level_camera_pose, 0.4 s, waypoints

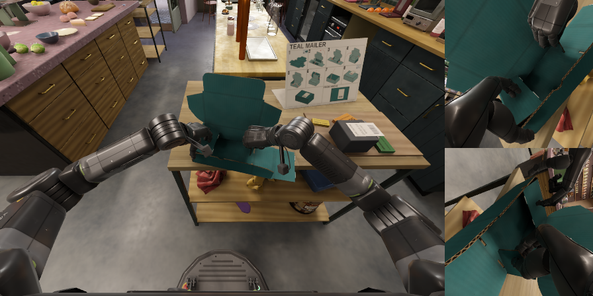R 119 501 428, 11 86 50, -98 2 19, 0, tips 16 39 123, 20 52 126, 4 49 123, -12 46 119, -27 49 109. L -80 474 398, -6 99 13, -50 8 -86, 75, tips 15 -2 124, 24 -92 125, 6 -91 125, -10 -39 64, -21 -39 57. Base. Head 0 49. Camera 1400, 0 77 64, 100 0 0
R530625357511586550402502519000t500500500i500500500m500500500r500500500l500500500 L480618350494599513450508414075t500500500i500500500m500500500r500500500l500500500 B500500500 E500500

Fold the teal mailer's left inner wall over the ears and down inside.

R529627357512586549402502519000t503534482i498474487m500494496r500499500l499501500 L479620350490599511450504414078t500501500m500495501r500499502l500500502 E501500
